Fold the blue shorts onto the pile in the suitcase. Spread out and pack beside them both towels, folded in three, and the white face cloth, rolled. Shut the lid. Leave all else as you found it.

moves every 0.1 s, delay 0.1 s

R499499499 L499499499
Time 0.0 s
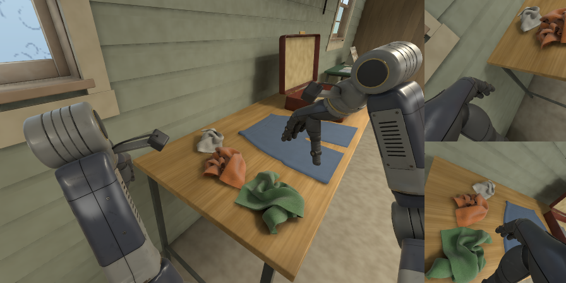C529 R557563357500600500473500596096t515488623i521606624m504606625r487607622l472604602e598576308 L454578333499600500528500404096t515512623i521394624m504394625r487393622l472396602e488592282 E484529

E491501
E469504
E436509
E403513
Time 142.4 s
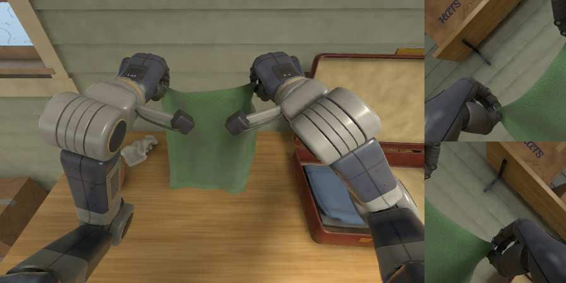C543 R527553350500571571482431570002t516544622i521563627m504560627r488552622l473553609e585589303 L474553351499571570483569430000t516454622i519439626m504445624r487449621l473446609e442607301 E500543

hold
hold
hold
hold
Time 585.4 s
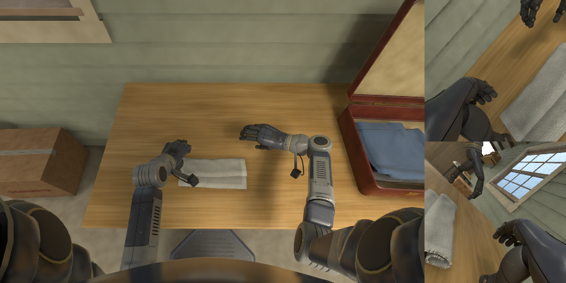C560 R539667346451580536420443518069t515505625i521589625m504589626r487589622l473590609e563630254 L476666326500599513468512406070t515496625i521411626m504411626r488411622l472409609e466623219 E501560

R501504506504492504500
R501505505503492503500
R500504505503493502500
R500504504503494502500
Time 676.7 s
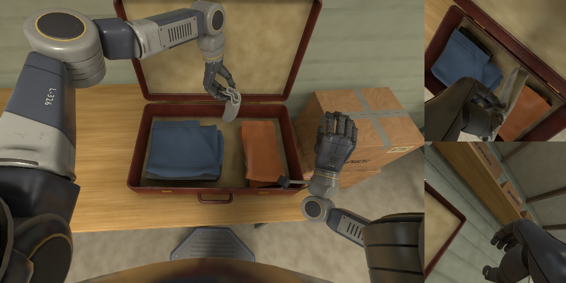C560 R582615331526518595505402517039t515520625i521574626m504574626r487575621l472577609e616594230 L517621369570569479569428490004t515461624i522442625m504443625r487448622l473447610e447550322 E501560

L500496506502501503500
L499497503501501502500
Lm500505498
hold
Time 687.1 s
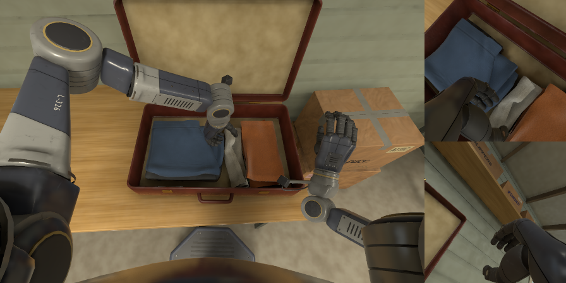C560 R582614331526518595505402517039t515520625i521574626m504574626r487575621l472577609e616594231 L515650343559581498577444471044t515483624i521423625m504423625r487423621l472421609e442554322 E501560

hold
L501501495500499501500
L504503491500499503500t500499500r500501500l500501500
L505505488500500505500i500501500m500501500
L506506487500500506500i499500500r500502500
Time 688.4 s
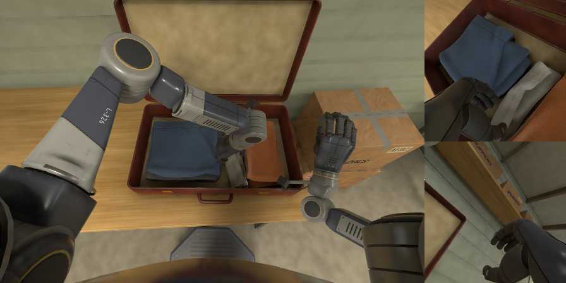C560 R581615331526518595505402517039t515520625i521574626m504574626r487575621l472577609e616595231 L522660330535594500590466473035t515477624i521427625m504427625r487427621l472425609e466560320 E501560

L505514491500499509500t500501500r500501500
L504515492500500508500
L503515494500500506500
L503515494500500506500
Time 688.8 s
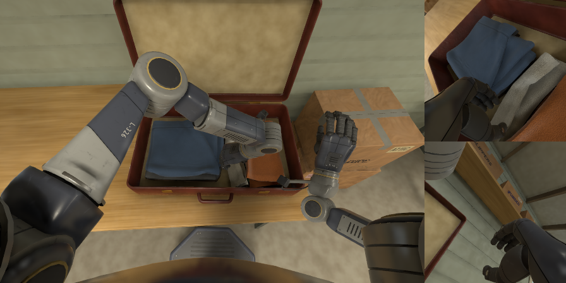C560 R581614331526518595505402517039t515520625i521574626m504574626r487575621l472577609e616594231 L523666326522598500594479474034t515478624i521429625m504428625r487428621l472426609e477566316 E501560

L503514494500500506500
L503514495500500505500
L502513497500500504500
L501512497500500504500e515510488
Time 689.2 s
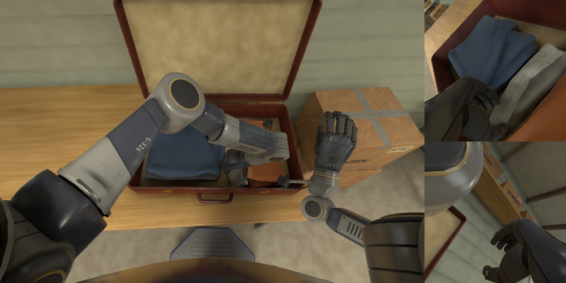C560 R581614331526518595505402517039t515520625i521574626m504574626r487575621l472577609e616594231 L525673324513599500596488474034t515478624i521429625m504428625r487428621l472426609e484573311 E501560

L500510498501500503500
L500507499501500503500
L499504499
hold
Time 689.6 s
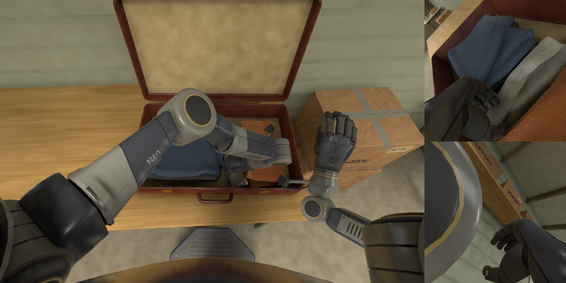C560 R581614331526518595505402517039t515520625i521574626m504574626r487575621l472577609e616594231 L525678324507600500596493474034t515478624i521429625m504428625r487428621l472426609e489577307 E501560

hold
hold
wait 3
L500500500
hold
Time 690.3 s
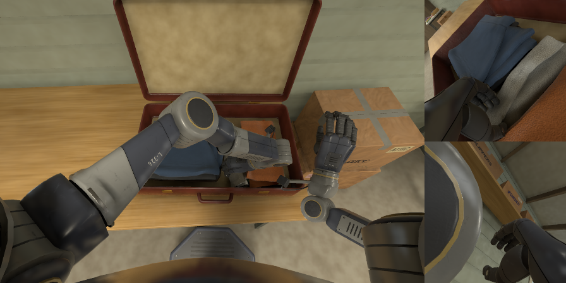C560 R581614331526518595505402517039t515520625i521574626m504574626r487575621l472577609e616595231 L525678324507600500596493474034t515478624i521429625m504428625r487428621l472426609e489577306 E501560

hold
L499499498
hold
L499500499
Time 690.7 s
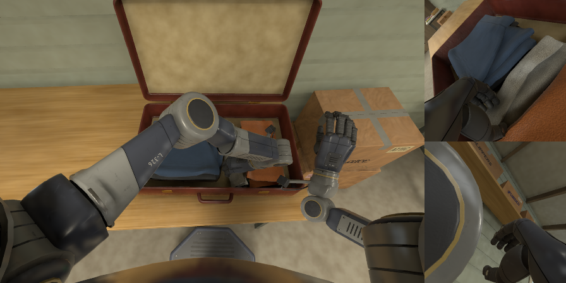C560 R581614331526518595505402517039t515520625i521574626m504574626r487575621l472577609e616594231 L525678324507600500596493474034t515478624i521429625m504428625r487428621l472426609e489578306 E501560

L499502499
L499503499
L499502499
L499502499
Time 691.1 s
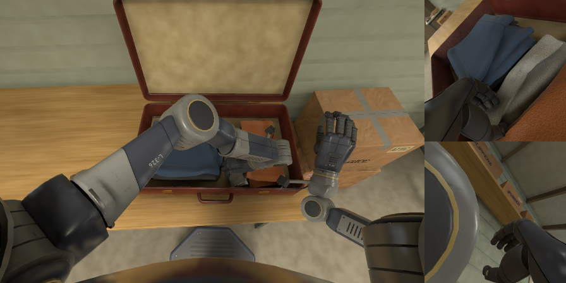C560 R581614331526518595505402517039t515520625i521574626m504574626r487575621l472577609e616594231 L525679324507600500596493474034t515478624i521429625m504428625r487428621l472426609e490578306 E501560

L500502499
L500502499
L499501499t500497500i500503500m500503500r500503500l501503500
Lt500495499i500502500m500502500r500505500l501506500
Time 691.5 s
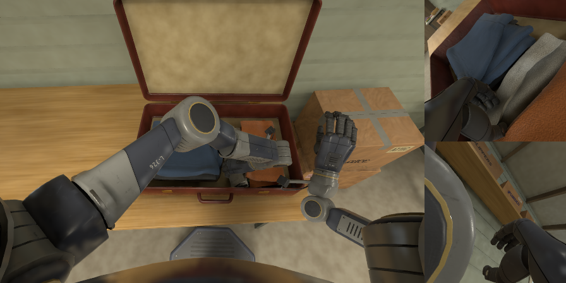C560 R581614331526518595505402517039t515520625i521574626m504574626r487575621l472577609e616594231 L526680324507600500596494474033t515477624i521429625m504429625r487429621l472426609e490579305 E501560

L499501499t501489498i500505499m500503499r500505500l500506500
Lt501486497i500507499m500504499r500504500l500505500
L500501499r500503500
Lt500495499m500503500r500503500l500502500
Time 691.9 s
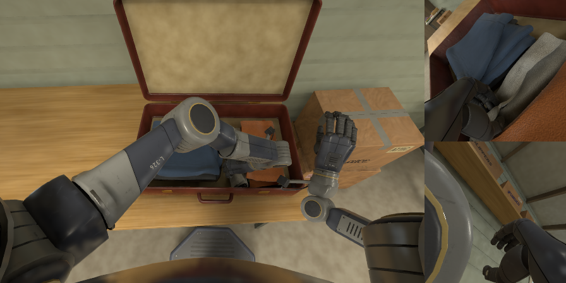C560 R581614331526518595505402517039t515520625i521574626m504574626r487575621l472577609e616595231 L526681324507600500596494474017t516465622i521434625m504432625r487434621l472433609e490580305 E501560

L499501499t500501501m500502500r500503500l500503500
Lt500503501i500501500r500503500
L499501499t500504501r500503500l500503500
hold
Lt499503501
L499501499t499503501i500499500
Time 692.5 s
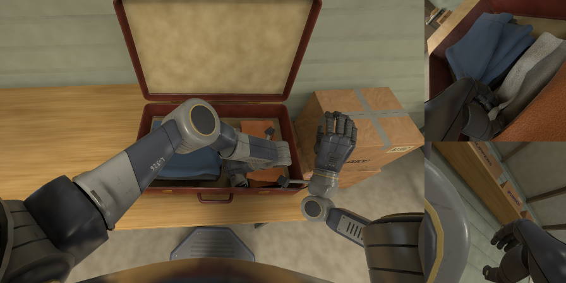C560 R581614331526518595505402517039t515520625i521574626m504574626r487575621l472577609e616595231 L526681324507600500596494474017t516467623i521436625m504435624r487439622l472437609e490580305 E501560

L499502499m500500501
hold
Lt500502501i500499501
hold
Lt500501500
Lr500499500l500499500
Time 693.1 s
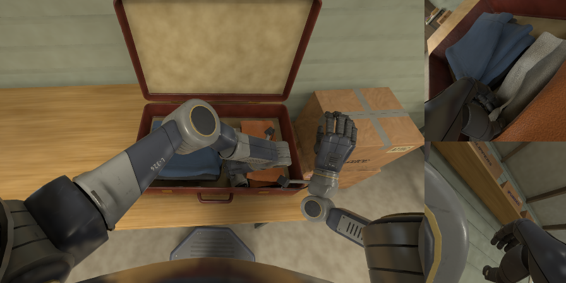C560 R581614331526518595505402517039t515520625i521574626m504574626r487575621l472577609e616595231 L526681324507600500596494474020t515470624i521436625m504435625r487439622l472437609e490580305 E501560

Lt500499500r500498500l500498500
L499502499t500494499i500502500m500501500r500501500l500501500
Lt501489497i500505499m500503499
Lt501486496i500507498m501504499r500502500
L500501498
Lr500501500l500501500
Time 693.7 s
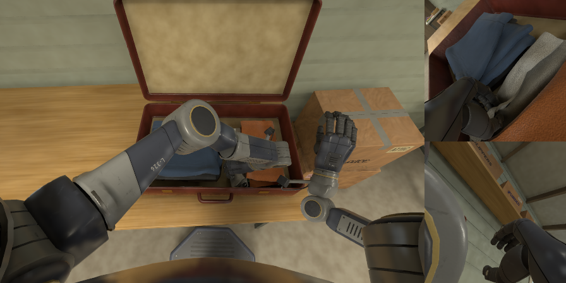C560 R581614331526518595505402517039t515520625i521574626m504574626r487575621l472577609e616595231 L525682324506600500596494474009t516461622i521438625m504436625r487440622l472438609e491581305 E501560

Lm500503499r500501500
L500502499t500493498
Li500506499
Lr500501500
Lm500504499r500502500l500501500
L500501499t500493497i500506498
Lt500492497l500501500
Lm500504499
hold
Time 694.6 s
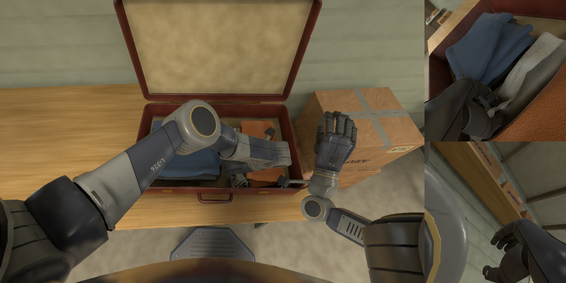C560 R581614331526518595505402517039t515520625i521574626m504574626r487575621l472577609e616595231 L526682324506600500596494474008t516461622i521439625m504437625r487441622l472440609e491581304 E501560

hold
L500497499499500499500
L499491500498501498500
L499488501498501498500
L498486503498501499500r500501500
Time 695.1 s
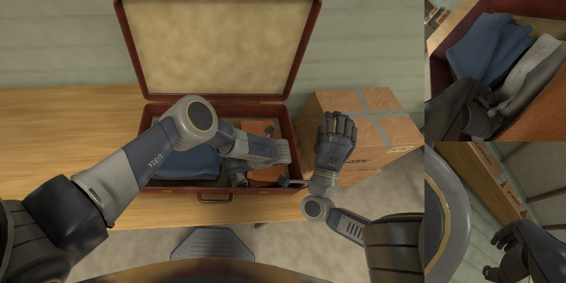C560 R581614331526518595505402517039t515520625i521574626m504574626r487575621l472577609e616594231 L525679324508600498596492473007t516460622i521439625m504438625r487442622l472440609e489579306 E501560

L498484503498500499500
L498483503498500498500
L498482503497501498500
L498482504497501499500
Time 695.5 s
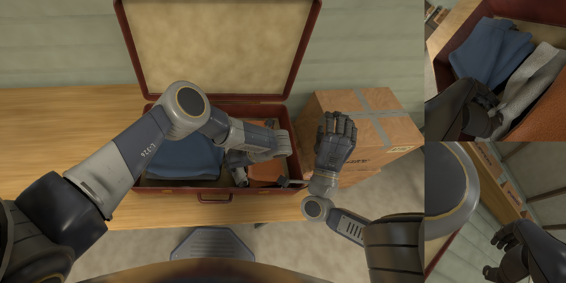C560 R581614331526518595505402517039t515520625i521574626m504574626r487575621l472577609e616594231 L525672326510599494596488473007t516461622i521439625m504438625r487443622l472440609e484573311 E501560

L498481505497501499500e495486506
L498480505497501498500
L498479506497501498500
L497479506496500498500
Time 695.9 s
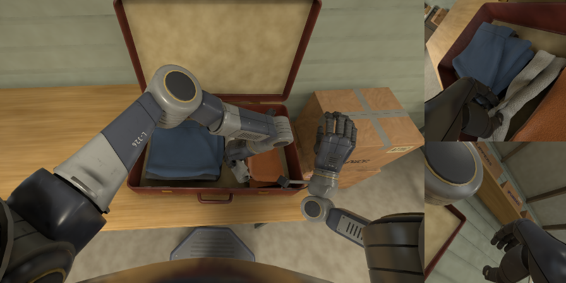C560 R581615331526518595505402517039t515520625i521574626m504574626r487575621l472577609e616595231 L525665328512599490595486472007t516461622i521439625m504438625r487443622l472440609e482569313 E501560

L498478507496501498500
L498477509496502498500
L498476511496502498500
L497476513496503499500e495485503
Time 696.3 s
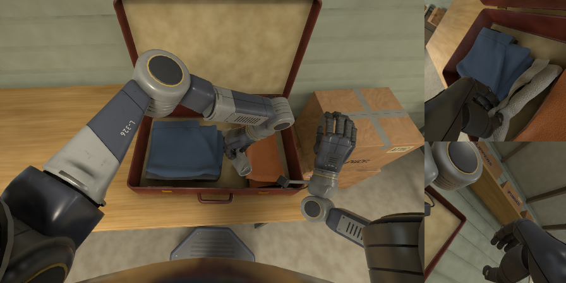C560 R581615331526518595505402517039t515520625i521574626m504574626r487575621l472577609e616595231 L525655332515598484594481472006t516461622i521439625m504438625r487443622l472440609e477564316 E501560

L497475516495503499500
L497474518495503499500
L497475518495504498500
L497475518495504498500
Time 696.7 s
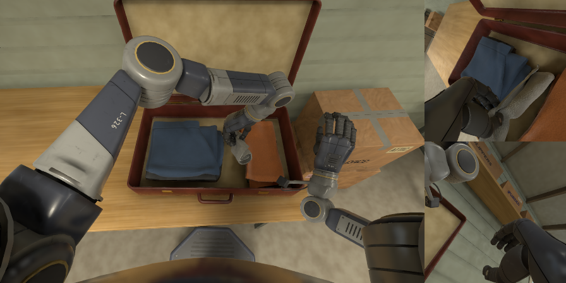C560 R581615331526518595505402517039t515520625i521574626m504574626r487575621l472577609e616595231 L524643340515596475592477468006t516460622i521439625m504439624r487443622l472440609e474558318 E501560

L497476515495504498500l500501500
L498477512496504498500
L499478507497506499500t500493498
L499479502497509501500i499506499
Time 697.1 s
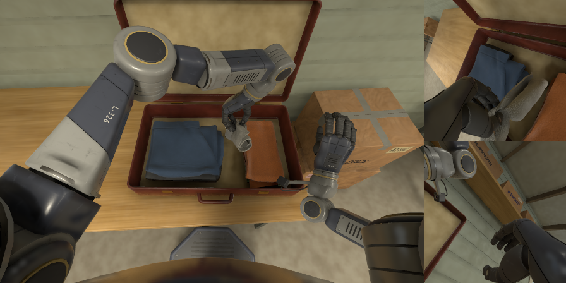C560 R581615331526518595505402517039t515520625i521574626m504574626r487575621l472577609e616595231 L523634345516593468589473465006t516460622i521440625m504439624r487443622l472441609e473555318 E501560

L500480500498511502500e505488497
L500481498499513502500m500503499r500501500e505485497
L501481497500514502500t500492497i500507498l500501500e503488498
L501482497500514502500r500501500e502490498
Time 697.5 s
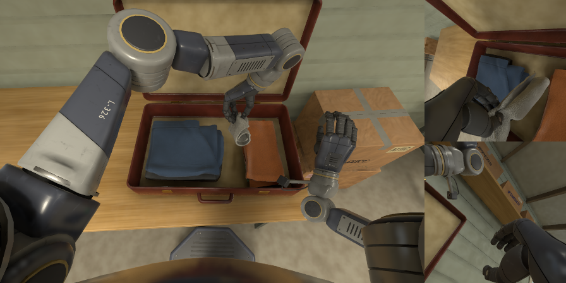C560 R581614331526518595505402517039t515520625i521574626m504574626r487575621l472577609e616594231 L523625345507593463583474450005t517460622i520440625m504439624r487443622l472441609e474549317 E501560

L500484497499514502500e503490498
L500484496499514502500
L501486496499513502500
L501488495499513502500
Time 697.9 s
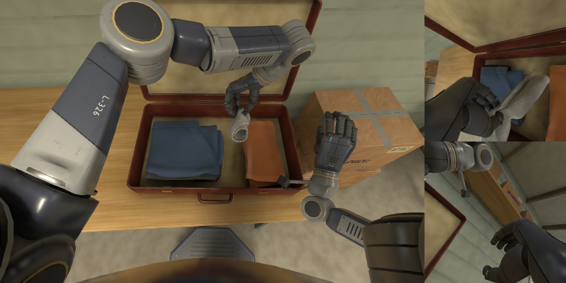C560 R581615331526518595505402517039t515520625i521574626m504574626r487575621l472577609e616595231 L524618344496592462571476434005t517460622i521440625m504439624r487444622l472442609e475544317 E501560

L501489495500514502500
L501490495501514502500
L502492494501514502500
L502492493501515502500
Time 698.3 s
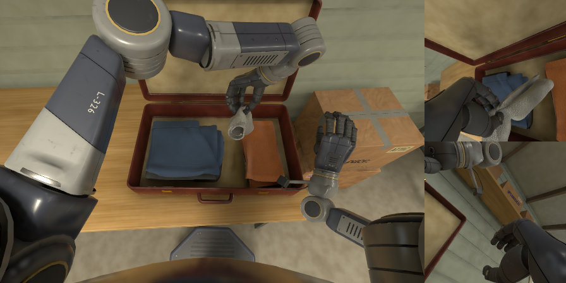C560 R581615331526518595505402517039t515520625i521574626m504574626r487575621l472577609e616595231 L525614342484592464554478419005t518459622i521440625m504440624r487444622l472442609e475540316 E501560

L501492491502515502500e499488497
L501493490502514502500
L501494490502514502500
L502494490502513501500
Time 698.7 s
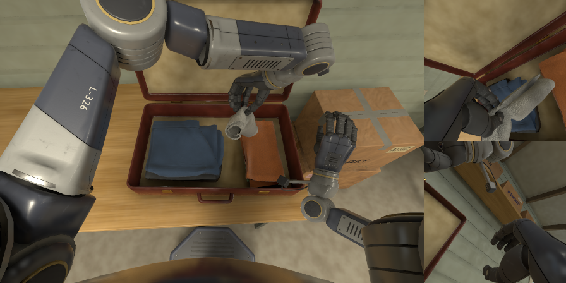C560 R581614331526518595505402517039t515520625i521574626m504574626r487575621l472577609e616594231 L525611340475592470538481409004t518459622i521440625m504440624r487444622l472442609e474536315 E501560

L502494489501513501500
L501495489501513502500
L501495489502512502500
L501496488502511501500e500491497
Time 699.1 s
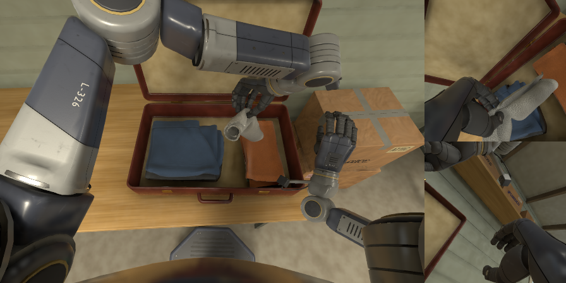C560 R581614331526518595505402517039t515520625i521574626m504574626r487575621l472577609e616594231 L526609336467592478520484403004t518459622i521440625m504440624r487444622l472442609e473533315 E501560

L501497488501511501500
L501497489501510501500
L501497489501509501500
L500498489501509501500
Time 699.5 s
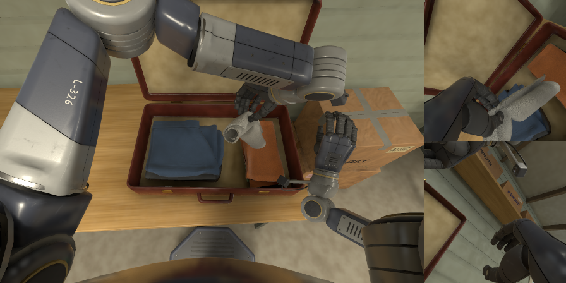C560 R581614331526518595505402517039t515520625i521574626m504574626r487575621l472577609e616594231 L527607332463592486504486401004t518459622i521440625m504440624r487444622l472442609e473530314 E501560

L501499490501509501500
L501499491501508501500
L501498491501507501500
L500499492501506501500
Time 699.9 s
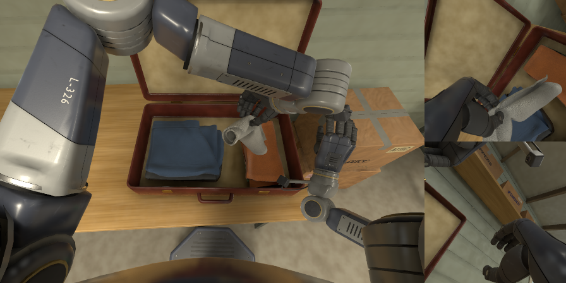C560 R581614331526518595505402517039t515520625i521574626m504574626r487575621l472577609e616595231 L528607328459591492492488401004t518459622i521440625m504440624r487444622l472442609e473529313 E501560

L499499495
L499499497500501500500
hold
L499500499
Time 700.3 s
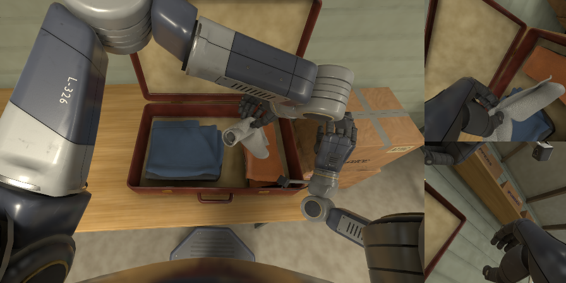C560 R581614331526518595505402517039t515520625i521574626m504574626r487575621l472577609e616595231 L528607326458591494488488401004t518459622i521440625m504440624r487444622l472442609e473528313 E501560

hold
hold
hold
hold
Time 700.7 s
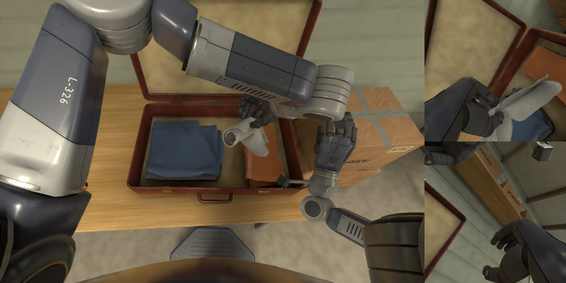C560 R581614331526518595505402517039t515520625i521574626m504574626r487575621l472577609e616595231 L528607326458591494488488401004t518459622i521440625m504440624r487444622l472442609e473528313 E501560

hold
hold
hold
hold
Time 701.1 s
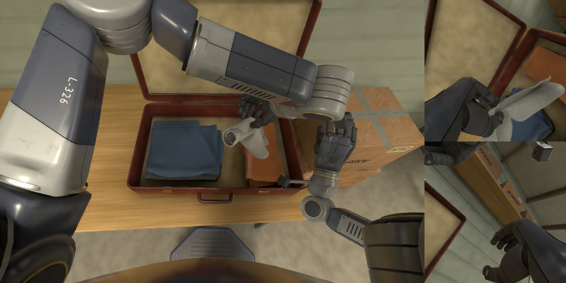C560 R581614331526518595505402517039t515520625i521574626m504574626r487575621l472577609e616594231 L528607326458591494488488401004t518459622i521440625m504440624r487444622l472442609e473528313 E501560

hold
hold
hold
hold
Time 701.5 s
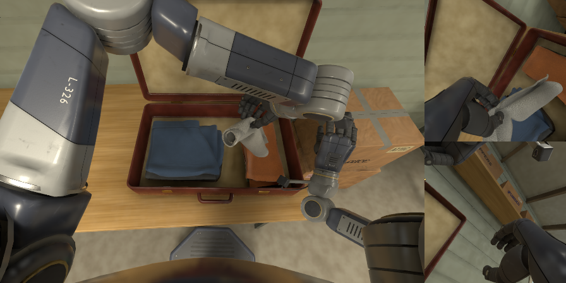C560 R581614331526518595505402517039t515520625i521574626m504574626r487575621l472577609e616594231 L528607326458591494488488401004t518459622i521440625m504440624r487444622l472442609e473528313 E501560

hold
hold
hold
hold
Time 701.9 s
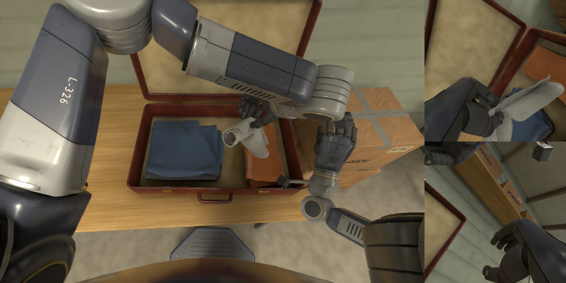C560 R581614331526518595505402517039t515520625i521574626m504574626r487575621l472577609e616594231 L528607326458591494488488401004t518459622i521440625m504440624r487444622l472442609e473528313 E501560

hold
Le498505503
Le496514507
Le495521509
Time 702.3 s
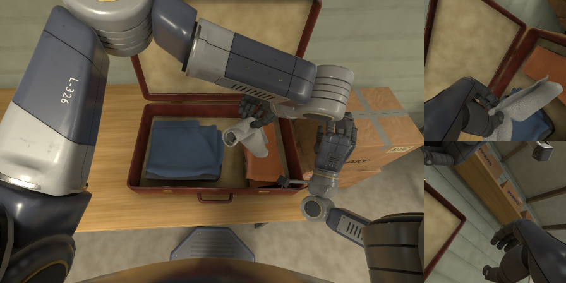C560 R581615331526518595505402517039t515520625i521574626m504574626r487575621l472577609e616595231 L528607326458591494488488401004t518459622i521440625m504440624r487444622l472442609e472529313 E501560

Le495520508
hold
hold
hold
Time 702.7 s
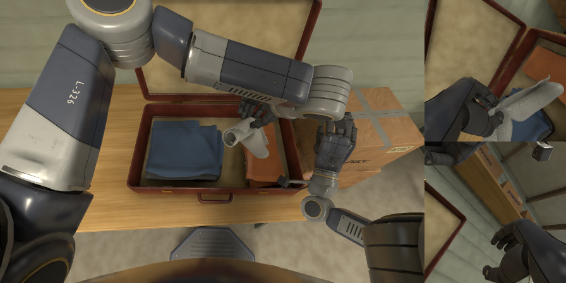C560 R581615331526518595505402517039t515520625i521574626m504574626r487575621l472577609e616595231 L528607326459591494488488401004t518459622i521440625m504440624r487444622l472442609e471536316 E501560

hold
B500505500
B500512501
B499520501
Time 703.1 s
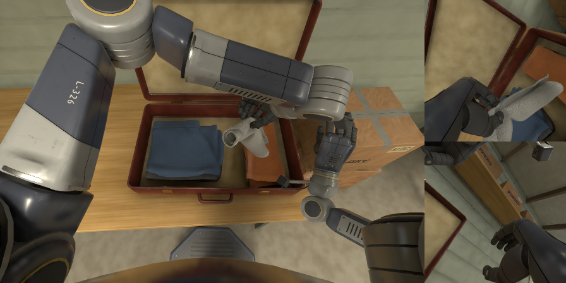C560 R581615331526518595505402517039t515520625i521574626m504574626r487575621l472577609e616595231 L527607326458591494488488401004t518459622i521440625m504440624r487444622l472442609e470536316 E501560

B499527502
B499534503
B499541503
B499548503
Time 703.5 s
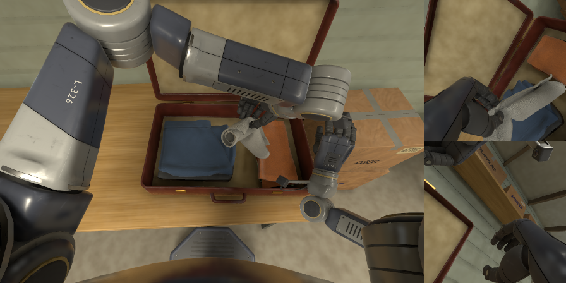C560 R581615331526518595505402517039t515520625i521574626m504574626r487575621l472577609e618595231 L527607326458591494488488401004t518459622i521440625m504440624r487444622l472442609e472536316 E501560

B499553503
B498557504
B498561505
B498565505
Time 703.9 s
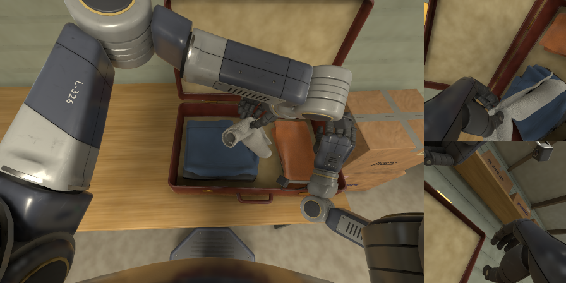C560 R581615331526518595505402517039t515520625i521574626m504574626r487575621l472577609e619595230 L527607326458591494488488401004t518459622i521440625m504440624r487444622l472442609e473536316 E501560

B498568505
B498570505
B499571505
B498571505
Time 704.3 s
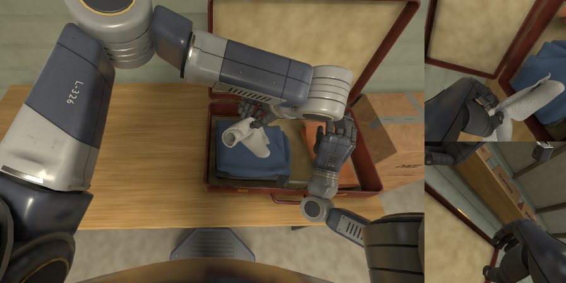C560 R581615331526518595505402517039t515520625i521574626m504574626r487575621l472577609e620595231 L528607326458591494488488401004t518459622i521440625m504440624r487444622l472442609e475536316 E501560

B498569505
B498567504
B498565504
B498562504
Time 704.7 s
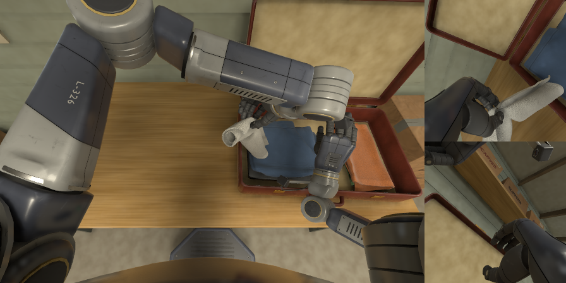C560 R582615331526518595505402517039t515520625i521574626m504574626r487575621l472577609e616594231 L528607326458591494488488401004t518459622i521440625m504440624r487444622l472442609e471536316 E501560

B499558504
B499553504
B499547504
B499540503
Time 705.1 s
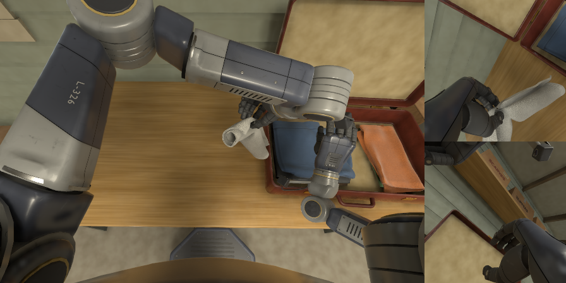C560 R582614331526518595505402517039t515520625i521574626m504574626r487575621l472577609e620594230 L528607326459591494488488401004t518459622i521440625m504440624r487444622l472442609e475536316 E501560

B499534502
B499527502
B499519501
B500511501
